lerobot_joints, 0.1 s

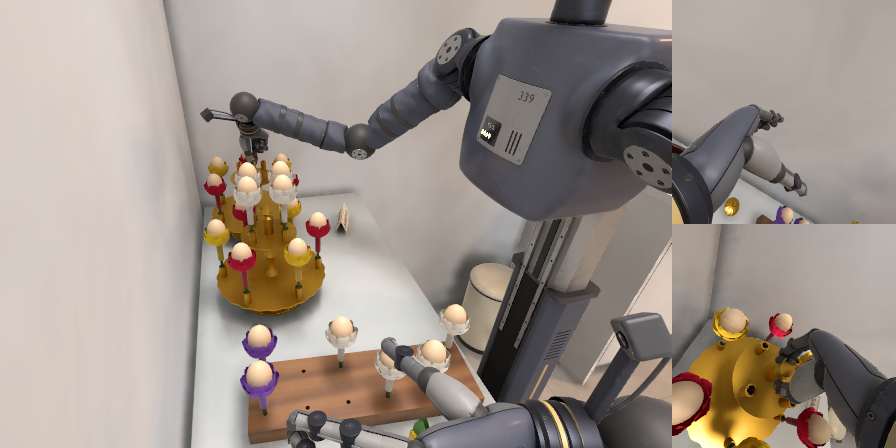R joints 30 35 2 77 -8 -107 79, 507 -579 232, 0 1 -100, -20 -98 0, 24, tips 11 27 124, 25 65 125, 7 66 125, -10 43 56, -22 41 51. L joints -40 62 24 124 51 -1 90, 479 322 407, 54 -83 -16, -84 -53 -10, 96, tips 15 12 123, 21 -106 124, 4 -106 125, -13 -107 122, -28 -104 102. Torso joints 824. Base. Camera 553 507 691, -24 -81 -53, -96 26 3
{"right_j1.pos": 29.8, "right_j2.pos": 34.8, "right_j3.pos": 2.1, "right_j4.pos": 76.8, "right_j5.pos": -8.2, "right_j6.pos": -107.0, "right_j7.pos": 79.3, "right_grip.pos": 25, "right_thumb_x.pos": 11.3, "right_thumb_y.pos": 26.6, "right_thumb_z.pos": 124.0, "right_index_x.pos": 24.7, "right_index_y.pos": 64.5, "right_index_z.pos": 125.4, "right_middle_x.pos": 6.9, "right_middle_y.pos": 66.2, "right_middle_z.pos": 124.9, "right_ring_x.pos": -10.0, "right_ring_y.pos": 43.1, "right_ring_z.pos": 55.8, "right_little_x.pos": -21.8, "right_little_y.pos": 41.4, "right_little_z.pos": 51.2, "left_j1.pos": -39.8, "left_j2.pos": 61.9, "left_j3.pos": 23.7, "left_j4.pos": 124.4, "left_j5.pos": 51.4, "left_j6.pos": -0.5, "left_j7.pos": 90.0, "left_grip.pos": 100, "left_thumb_x.pos": 15.0, "left_thumb_y.pos": 12.0, "left_thumb_z.pos": 123.1, "left_index_x.pos": 21.1, "left_index_y.pos": -105.6, "left_index_z.pos": 124.2, "left_middle_x.pos": 4.0, "left_middle_y.pos": -106.2, "left_middle_z.pos": 125.3, "left_ring_x.pos": -12.6, "left_ring_y.pos": -106.9, "left_ring_z.pos": 121.5, "left_little_x.pos": -28.1, "left_little_y.pos": -104.4, "left_little_z.pos": 102.2, "t1.pos": 824.0, "forward.pos": 0.0, "left.pos": 0.0, "turn_left.pos": 0.0}

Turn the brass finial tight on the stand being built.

{"right_j1.pos": 29.8, "right_j2.pos": 34.9, "right_j3.pos": 2.1, "right_j4.pos": 77.0, "right_j5.pos": -8.2, "right_j6.pos": -107.3, "right_j7.pos": 79.2, "right_grip.pos": 34, "right_thumb_x.pos": 12.2, "right_thumb_y.pos": 19.6, "right_thumb_z.pos": 124.0, "right_index_x.pos": 24.7, "right_index_y.pos": 73.0, "right_index_z.pos": 125.4, "right_middle_x.pos": 6.9, "right_middle_y.pos": 74.8, "right_middle_z.pos": 125.0, "right_ring_x.pos": -10.1, "right_ring_y.pos": 42.2, "right_ring_z.pos": 57.7, "right_little_x.pos": -21.1, "right_little_y.pos": 40.6, "right_little_z.pos": 52.0, "left_j1.pos": -39.6, "left_j2.pos": 61.9, "left_j3.pos": 23.6, "left_j4.pos": 124.4, "left_j5.pos": 51.4, "left_j6.pos": -0.6, "left_j7.pos": 90.0, "left_grip.pos": 100, "left_thumb_x.pos": 15.0, "left_thumb_y.pos": 12.0, "left_thumb_z.pos": 123.1, "left_index_x.pos": 21.1, "left_index_y.pos": -105.6, "left_index_z.pos": 124.2, "left_middle_x.pos": 4.0, "left_middle_y.pos": -106.2, "left_middle_z.pos": 125.3, "left_ring_x.pos": -12.6, "left_ring_y.pos": -106.9, "left_ring_z.pos": 121.5, "left_little_x.pos": -28.1, "left_little_y.pos": -104.4, "left_little_z.pos": 102.2, "t1.pos": 824.0, "forward.pos": -0.1, "left.pos": -0.1, "turn_left.pos": 0.0}
